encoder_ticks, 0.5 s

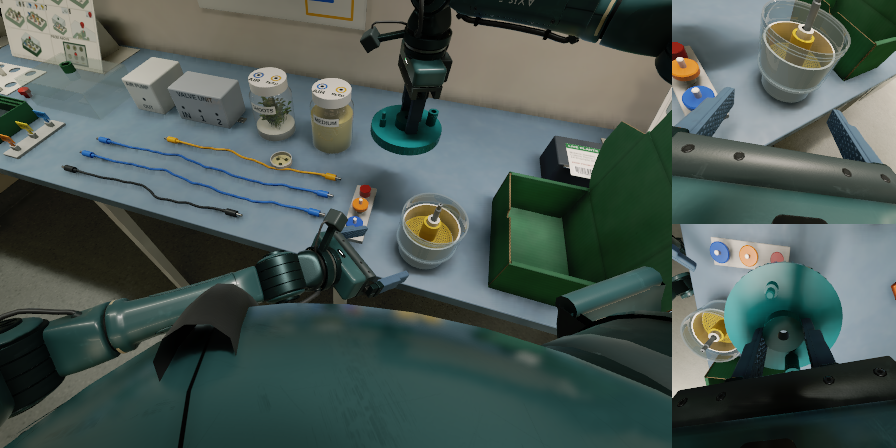R joints 98 49 -101 81 -84 85 -44, 533 -307 1067, 0 0 -100, 97 -25 0, 41. L joints 47 14 -91 97 -154 23 27, 355 -190 925, 21 -87 -46, -97 -25 4, 110. Torso joints 495. Base. Head -18 54. Camera 99 -23 1414, 56 -18 -80, -31 -95 0
3160,2601,897,2973,1090,3020,1553,41,2587,2208,1009,3153,296,2312,2351,110,495,0,0,2048,1843,2657

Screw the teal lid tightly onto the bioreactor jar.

3137,2587,896,2996,1076,2997,1349,31,2468,2133,1072,3010,299,2215,2197,110,496,0,0,2048,1843,2658
